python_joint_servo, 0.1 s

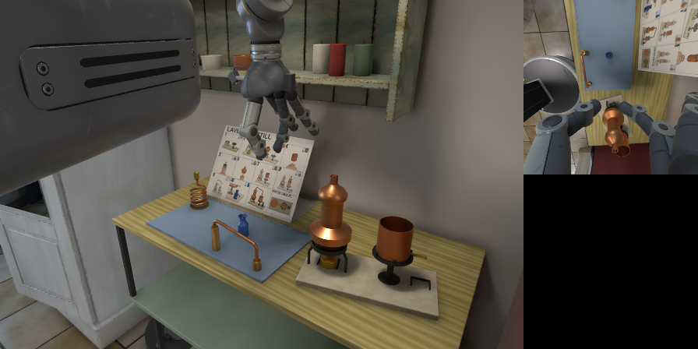R joints -20 47 -24 107 23 36 -11, 587 5 261, 2 -2 -100, 92 -38 3, 30, tips 0 -29 175, 30 122 159, 0 24 178, -30 121 160. Torso joints 894. Base. Camera -84 -228 484, 87 33 -38, 34 -94 -2
arm.servo_j([-0.351, 0.825, -0.410, 1.871, 0.408, 0.624, -0.201])
arm.gripper.move(0.030)
arm.move_thumb(0.000, -0.029, 0.175)
arm.move_index(0.030, 0.122, 0.159)
arm.move_middle(0.000, 0.024, 0.178)
arm.move_ring(-0.030, 0.121, 0.160)
torso.move(0.894)
base.move(0.000, 0.000, 0.000)

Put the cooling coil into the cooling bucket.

arm.servo_j([-0.434, 0.895, -0.407, 1.777, 0.414, 0.649, -0.122])
arm.gripper.move(0.022)
arm.move_thumb(0.000, -0.028, 0.175)
arm.move_index(0.030, 0.125, 0.157)
arm.move_middle(0.000, 0.022, 0.178)
arm.move_ring(-0.030, 0.124, 0.157)
